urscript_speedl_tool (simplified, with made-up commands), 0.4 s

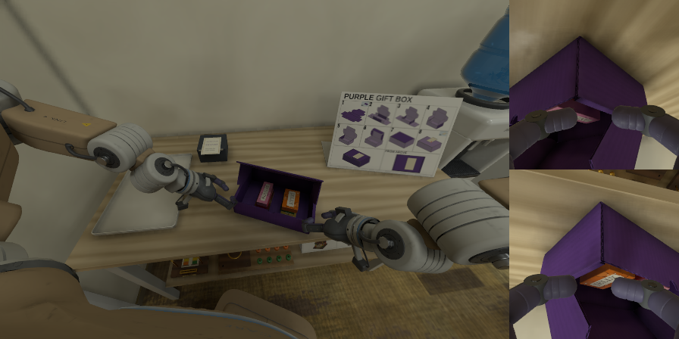R 169 427 236, -21 76 61, -95 -1 -31, 27, tips 0 -22 130, 0 22 131. L -73 429 318, 55 76 35, -54 0 84, 27, tips 0 22 130, 0 -21 131. Base. Head 19 45. Camera 517, 0 71 70, 100 0 0

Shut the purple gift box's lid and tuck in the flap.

right: speedl(in_tool([-0.007, -0.076, -0.079, 0.11, 0.21, 0.06]), a=5)
right: rq_move(179)
right: set_thumb([0.000, -0.022, 0.000])
right: set_index([0.000, 0.021, 0.001])
left: speedl(in_tool([-0.080, 0.146, -0.046, 0.08, 0.54, -0.79]), a=5)
left: rq_move(127)
left: set_thumb([0.000, 0.049, 0.031])
left: set_index([0.000, -0.050, 0.030])
set_base([0.000, 0.000, 0.000])
set_head([0.00, 0.00])
